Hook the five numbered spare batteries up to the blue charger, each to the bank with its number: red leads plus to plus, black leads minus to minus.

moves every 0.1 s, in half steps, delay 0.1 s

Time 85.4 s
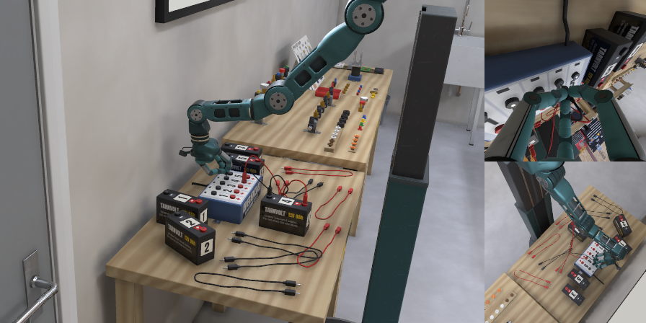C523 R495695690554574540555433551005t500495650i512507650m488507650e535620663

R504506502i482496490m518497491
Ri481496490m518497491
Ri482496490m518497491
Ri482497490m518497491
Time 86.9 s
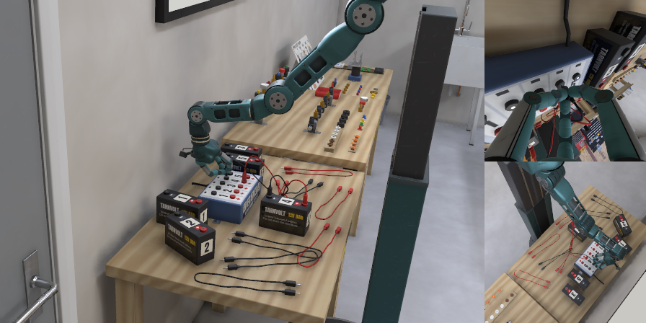C523 R496696690554574540555433551005t500495650i512507650m488507650e535620663

Ri481496490m518497491
Ri481496490m518497491
Ri481496490m518497491
R504508502t500503499i476493486m524494486
R504512502t500510494i469488477m531489477
R504514502t500511494i467488476m532488476
R505514502i467488475m532488476
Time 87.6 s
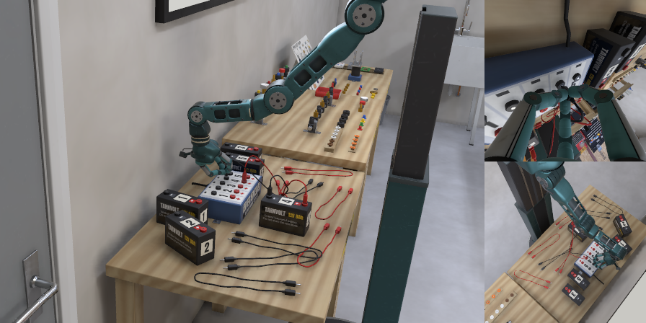C523 R495696690554574540555433550003t500497649i512507650m489507650e535620663

R505514502t500509495i467488475m532488476
R507516505498500499500i467488475m532489476
R507516505i467488475m532489476
R507516505t500516488i474485481m526485481
R507518503
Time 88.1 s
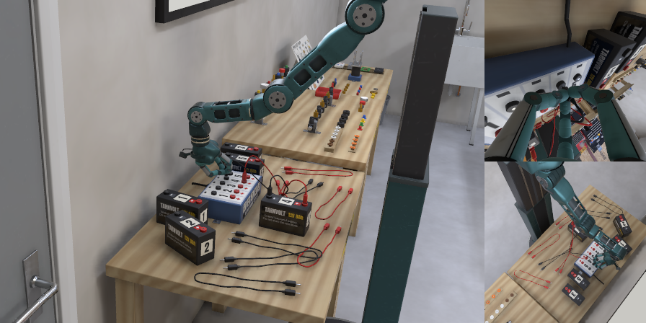C523 R495697690554574540555433551003t500497649i512507650m489507649e534620663

hold
Rt500513492
hold
hold
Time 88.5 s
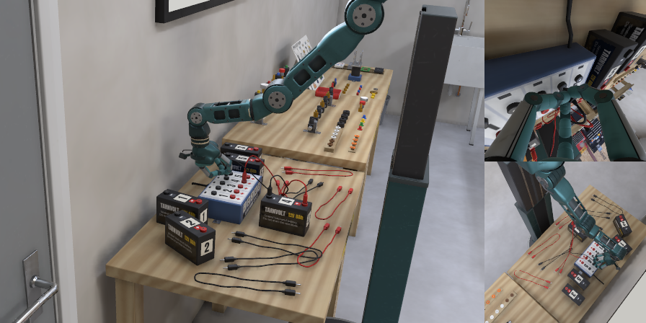C523 R495697689553575540555434551002t500501646i512507650m489507650e534620663

hold
R505500504t500508495i480489487m520489487
R508500506t500502499i494496497m506496497
R507502505t500500499i500500499m499500500
R504502502t500499500i501500500
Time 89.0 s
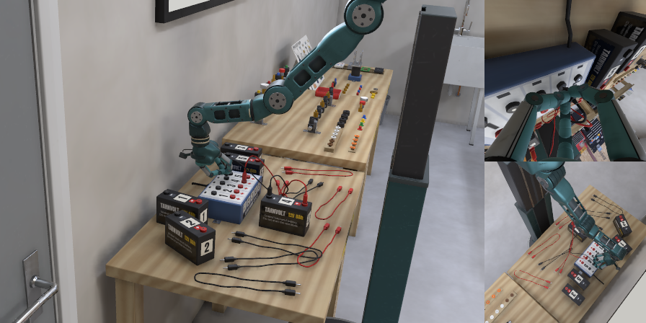C523 R496697690554575539555434551003t500500647i513507650m487507650e535620663

Rt500498500i501501500m499501500
R500500500499500502500t500497500m499501499
R501494503489502515500t500496500i502501499m498501499
R507488505481504529500i502501499m498501499
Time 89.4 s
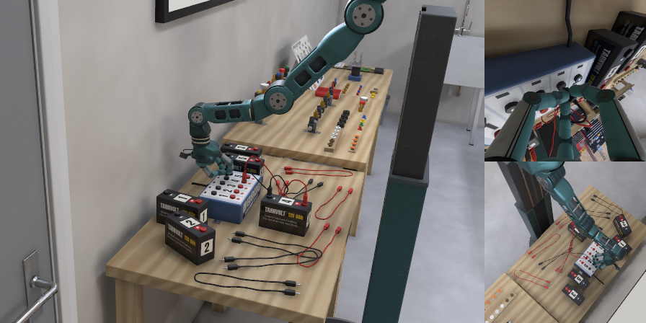C523 R496697690551577537557437552007t500497647i514508650m485508650e538622664

R510482507475506537500m498501500
R510480507473506541500t500498501i500500501
R508480506471506542500t500490504i500500502m499501502
R508482506471506542500i499499502m500500502
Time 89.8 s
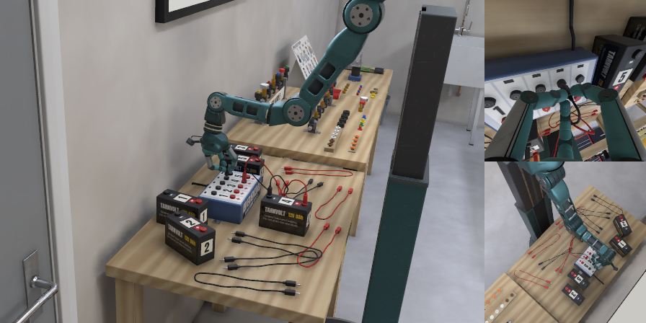C523 R497693691528594519573467559013t500493648i516509651m484510650e555631665

R508484508473506541500t500491503i500500501m501499501
R511484509473506541500t500494502m501500501
R510488507480504531500t500495502i501501501m500500501
R505494504
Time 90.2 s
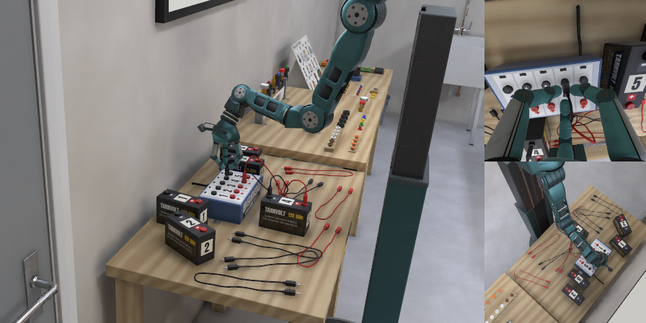C523 R498690692501600501581499559019t500483652i516509652m484509652e567635665

Rt500497501
Rm499501500
hold
hold
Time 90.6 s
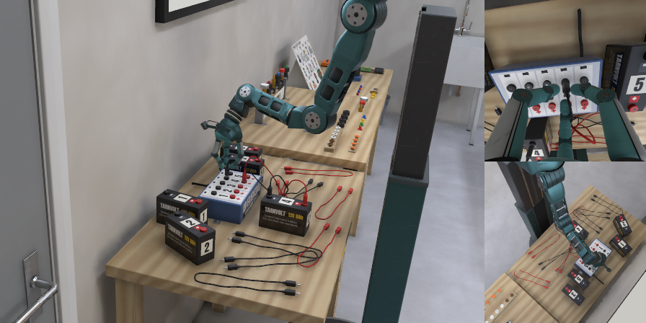C523 R498690692500600500581500559022t500480652i517510652m483510652e567635666

Rt500504500i497498500m503498500
R502500501t500505500i496497500m504498500
Rt500505500
Rt500505500i495497500m504498500
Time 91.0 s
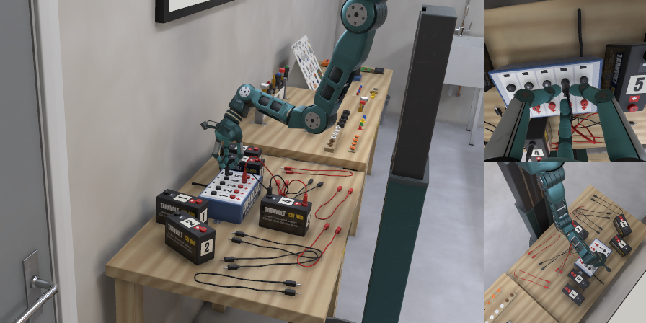C523 R498690692500600501581500559015t500485653i513508653m486508652e567635666

Rt500505500i495497500m504498500
Rt500505500i495497500m504498500
Rt500505500i495497500m505497500
Rt500505500i495497500m505497500
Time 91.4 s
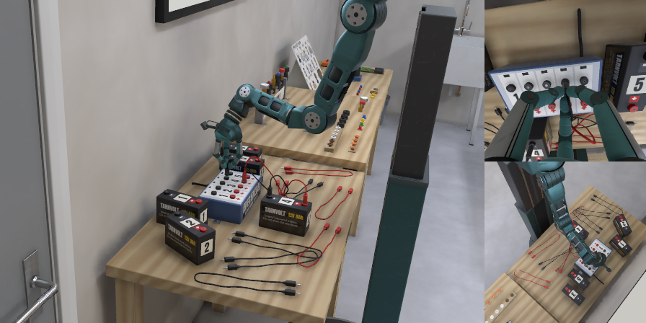C523 R498690692500600501581500559004t500490653i508505653m489506653e567635666

R500504500t500505500i495497500m505497500
R500510500t500506500i494496499m506497499
R500516500t500506499i493496498m507496499
R499520497t500503498i495497497m505497498
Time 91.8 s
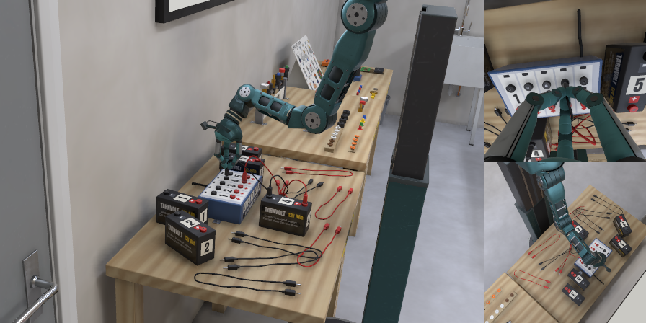C523 R498690692499600501581500559000t500494654i507504655m491505654e567635666

R501524498t500508496i489494494m510494495
R501526498t500511494i485491491m514492492
R501524498t500512493i484491490m515491491
Rt500512494
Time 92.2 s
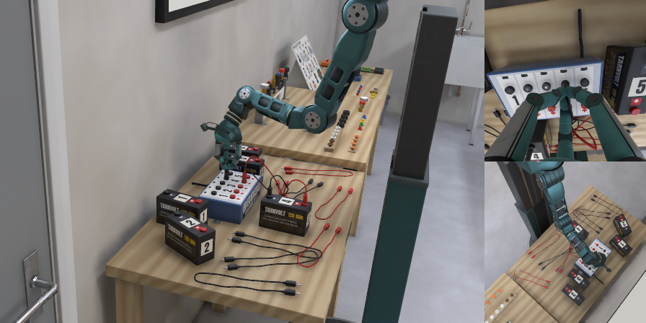C523 R497692692499600501581500559000t500494654i506504654m491505654e567635666

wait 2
R503522499
R503524499
R503528499
R503530499
hold
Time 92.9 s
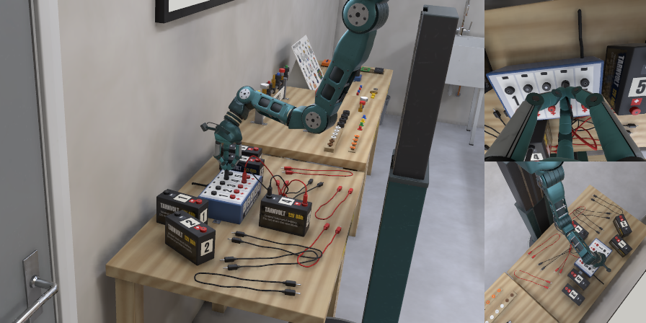C523 R497692692499600501581500559000t500494653i506503654m491505653e567635666

hold
hold
hold
R497504501498500499500t500511494i486492491m514492492
R500504500500500500500t500503497i494496495m507496495
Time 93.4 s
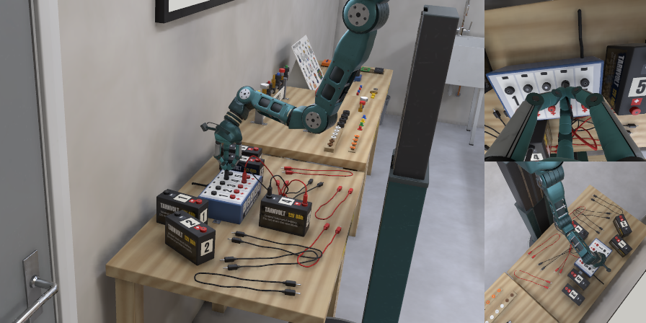C523 R498692692499600501581500559000t500494653i506503654m491505653e567635666

Rt500492499i505503498m497502498
Rt500486499i512507499m491505499
R503496499t500484500i513508500m489506500
R502484501t500491500i511506500m490506501
